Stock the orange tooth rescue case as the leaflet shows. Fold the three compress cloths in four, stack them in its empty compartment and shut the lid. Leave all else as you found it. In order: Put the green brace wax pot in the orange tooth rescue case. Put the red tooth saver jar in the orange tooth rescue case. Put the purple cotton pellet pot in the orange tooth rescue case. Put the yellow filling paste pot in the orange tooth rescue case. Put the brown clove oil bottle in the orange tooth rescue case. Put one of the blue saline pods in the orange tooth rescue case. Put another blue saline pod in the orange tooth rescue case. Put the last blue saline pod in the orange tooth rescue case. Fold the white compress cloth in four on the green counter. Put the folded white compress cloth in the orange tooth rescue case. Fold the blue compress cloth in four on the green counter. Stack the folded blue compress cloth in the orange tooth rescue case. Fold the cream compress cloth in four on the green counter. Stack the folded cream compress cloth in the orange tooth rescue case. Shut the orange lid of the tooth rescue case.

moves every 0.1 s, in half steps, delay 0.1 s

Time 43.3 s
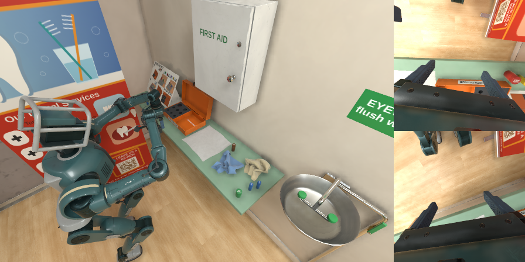C543 R433699436500600500455500589110e453668367 L431699486500600500455500589110e366676506

hold
R504500498
R513498494502500497500e506486484
R529496486503500492500e510472471
R543492478505500489500e513460456
R558488471506500487500e512452446
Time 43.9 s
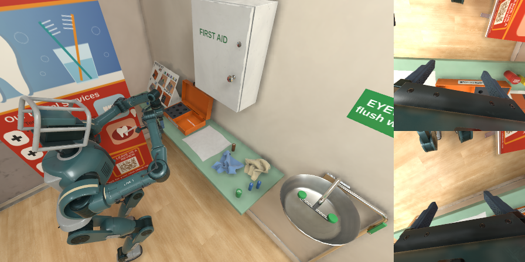C543 R438698433505600503455500589110e454663362 L431699486500600500455500589110e366676506

R568486466507500486500e512454436
R575486463508500484500e512474438
R575486463508500484500e512490443
R575486463508500484500e511498445
R575488463508500484500e508498445
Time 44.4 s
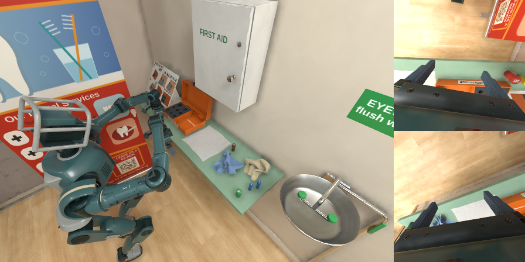C543 R457694424519598510455500589110e458656346 L431699486500600500455500589110e366676506

R575488463507502483500
R575486463508502481500
R575484463508500481500
R575486463508500484500
R575486463508500484500
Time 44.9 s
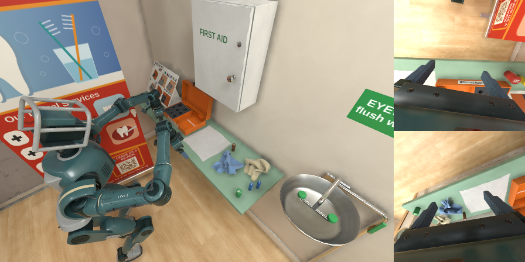C543 R475691416533593516455500589110e458656335 L431699486500600500455500589110e366676506

R573486462508500481500
R573486462508500481500
R575486463508500484500e499520461
R575486463508502484500e498518463
R573486462508502481500
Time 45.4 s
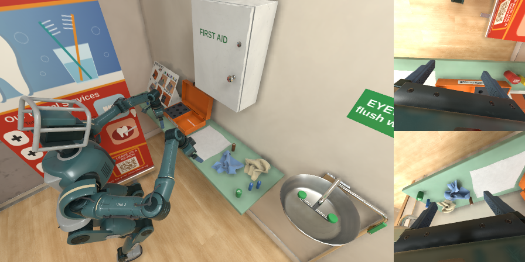C543 R497687405547585524456500590110e458660321 L431699486500600500455500589110e366676506

R569484465507500483500
R562488469507500486500
R547490476505500489500
R530494484503500492500
R516496491
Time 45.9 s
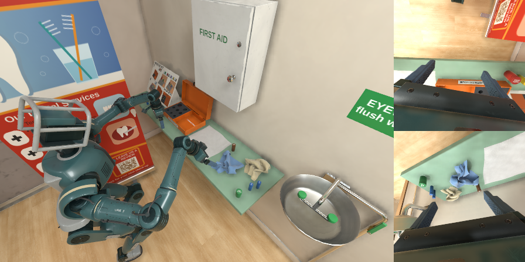C543 R511684398557578528455500590110e457662314 L431699486500600500455500589110e366676506

hold
hold
L501500498
R499500494 L501500491501502498500
R497500486500502500500 L503500481499504497495e499490502
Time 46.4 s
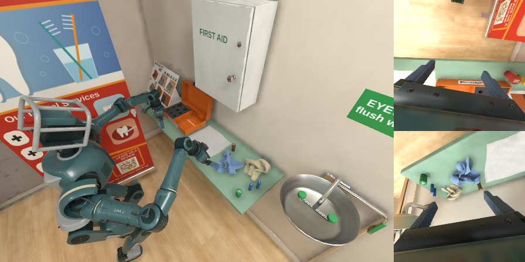C543 R512684397557577528456500590110e457662313 L431699485500600500456500590110e366676506

R492502473502504501500 L507500464502506494500e500478500
R488504461502506501500 L510498449501510491496e504470498
R487504448499508502500 L514498432501512488500e505466496
R486506442499508502500 L515500423501514488495e513466492
R484506441501508503500 L516500422502514487500e521476487
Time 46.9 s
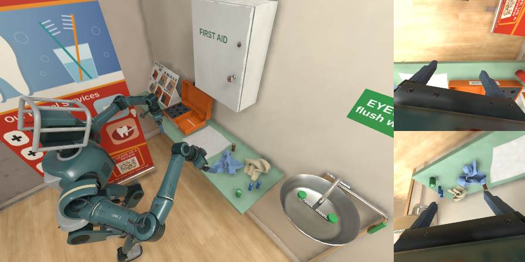C543 R510685388558577525460500592110e455663307 L433700473508600501463502593097e367670506

R485504440501510503500 L517498420502516487496
R483506438498510503500 L516500419502516487500
R485504440499508502500 L517498420502514487495
R484506441501508503500 L516500419502514487500
R483508438499508504500 L516500419501516488496
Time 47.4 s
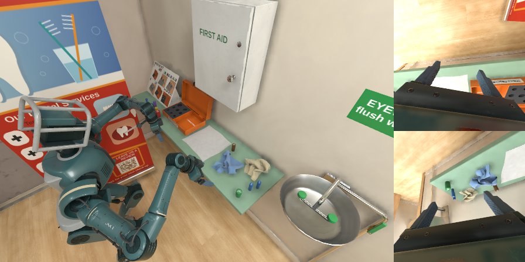C543 R505686370559578520468499595110e448665292 L438699449521598501478503597087e377667499

R482506440498508503500 L517500420501516488500
R485504440499510502500 L517498420502514487495
R485504440499510502500 L516498419502514487500e538488465
R483506438501508503500 L515498421502516487496
R482506440501508503500 L515498421502516487500
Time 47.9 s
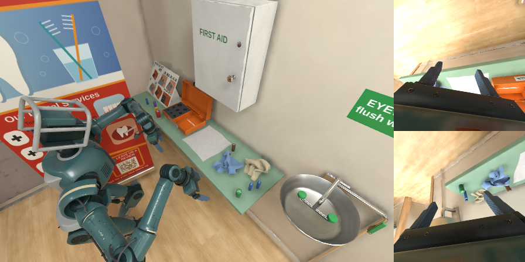C543 R501687354559580515476499597110e439668281 L443699428532595499492503600074e387665490

R484506441499508502500 L516500419502514487495
R485506440499508502500 L517500417500514486500
R485504440501510503500 L517498420502516487496
R483504438499510504500 L516498419502516487500
R484504441498508503500 L516498422502514487496
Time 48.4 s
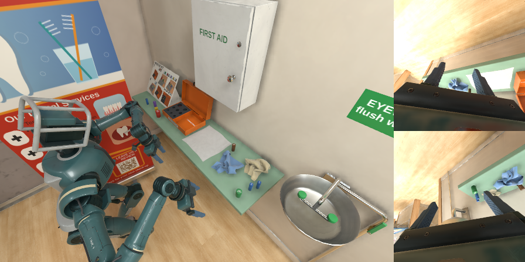C543 R497689338558581510484499599110e429670271 L447698406543590496506502600065e397664477

R485506447499508502500 L515498428501512488500
R488504453499506502500 L512498438499512490500
R491502467499504502500 L507500457500508493500e513492470
R494502479 L504500472501506496500
R498502492500502500500
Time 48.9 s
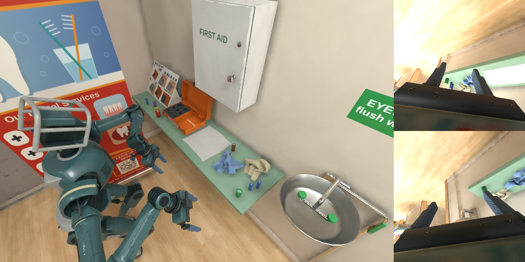C543 R494690327557582507489500599110e421672266 L450698392549587493515500599061e402662467

R499500497
hold
L500500500
hold
B505498498
B514495496
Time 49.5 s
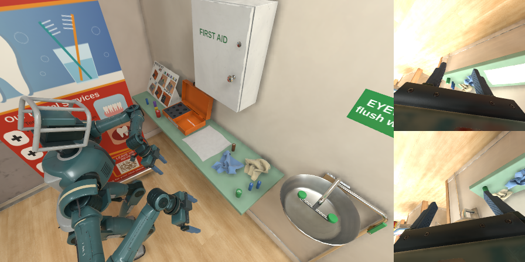C543 R494689327558582506489500599110e422672266 L450698392549587492515500599061e403662467

B526490492
B536486489
B544483487
B551480485
B557478483
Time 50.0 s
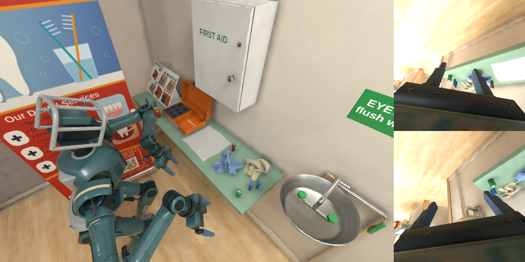C543 R513689322558581504493500600110e438672265 L472698389549587490519500598061e428662466

B561476481
B563475480
B564475480
B562476481
B559477482
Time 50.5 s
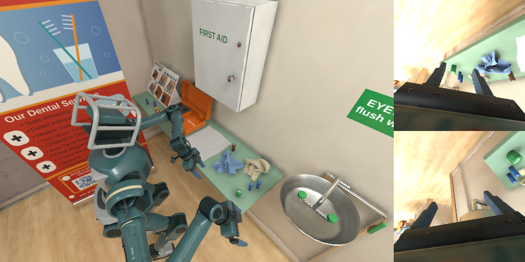C543 R544690313558582500501500600110e465672261 L508698383548587487526500596061e469662463

B554479484
B548481485
B540484488
B532488490
B522492493
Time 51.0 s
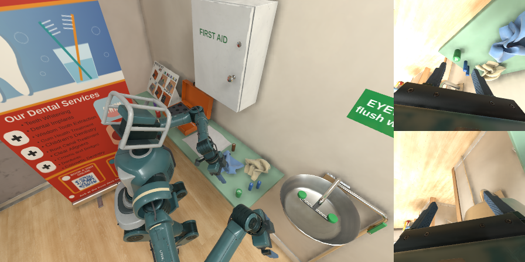C543 R566690305558582497506500600110e485672257 L534698376547587485531500595061e499662458

B511496496
hold
hold
hold
hold
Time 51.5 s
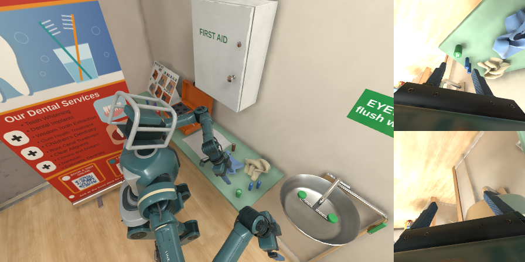C543 R568690304558582497506500600110e487672256 L536698375547587484532500595061e502662457

hold
L500502500
L505512496
L512524493500500500496
L522542488
L530558484500500500496
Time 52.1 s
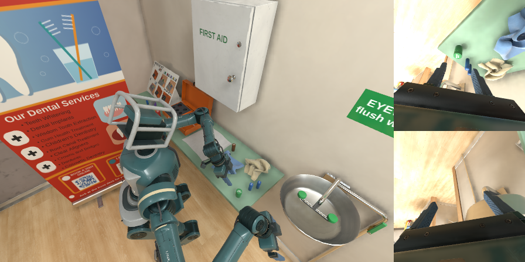C543 R568690304558582497506500600110e487672256 L539703374547587484532500595057e503665456

L534568482
L533566483
L524550485
L516532491
L508516496
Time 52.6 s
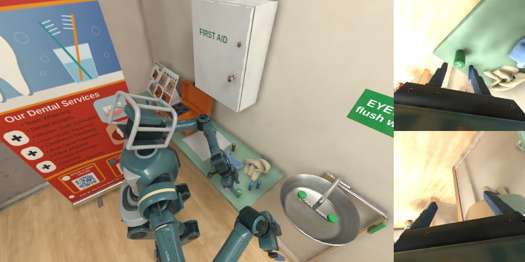C543 R568690304558582497506500600110e487672256 L546718370547587485532500595054e505673452

hold
hold
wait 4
L499498502
hold
hold
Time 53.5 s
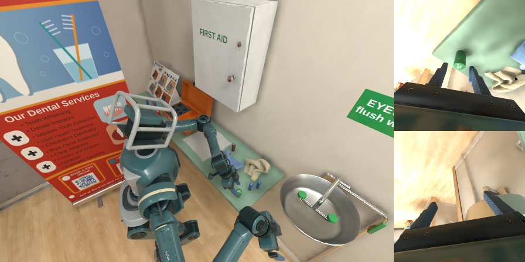C543 R568690304558582497506500600110e487672256 L547718370547587484532500595054e505674452

hold
L501506498
L504510498498500499496
L509518497
L512522496500500500496
L513524494
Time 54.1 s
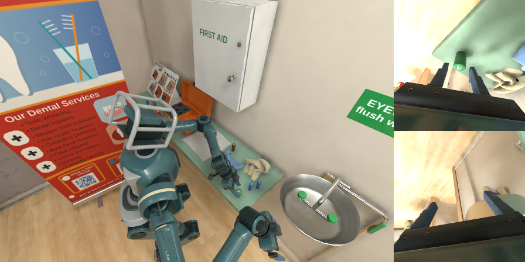C543 R568690304558582497506500600110e487672256 L548721370547587484532500595047e505676451

L512524496
L509518497e501502496
L507512497
L504506498
hold
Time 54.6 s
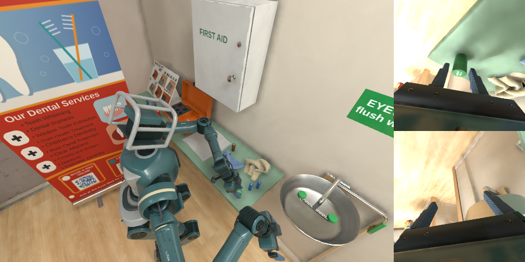C543 R568690304558582497506500600110e487672256 L550725369547587484532500595047e505677450

hold
hold
L500500500498502499495
hold
L500500500500500500495
L500500500500500500495
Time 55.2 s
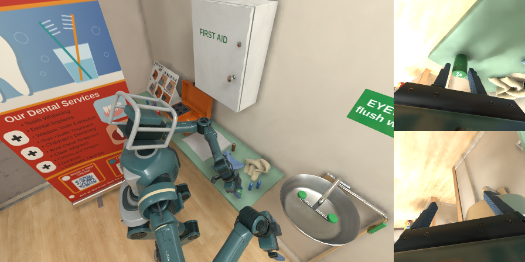C543 R568690304558582497506500600110e487672256 L550726369547586483533501595039e505677450

L500498500500500500495
L500500500500500500495
L500500500500500500495
L500500500500500500495
hold
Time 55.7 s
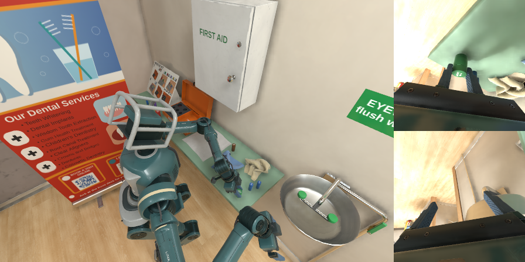C543 R568690304558582497506500600110e487672256 L550726369548586483533501595031e505677450

L500500500500500500495
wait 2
L499488502
L498474503
L496450507503498499500
L492436512
L487440523502496501500
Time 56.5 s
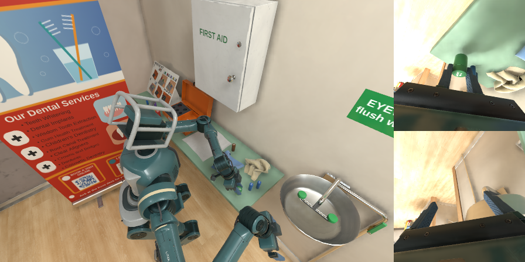C543 R568690304558582497506500600110e487672256 L550718370548586484532500595031e505675451

L482456538500492500500
L477466559500490500500e488478550
L472472578500490500500e482480567
L467478596500490500500e472486585
L466482605499490502500
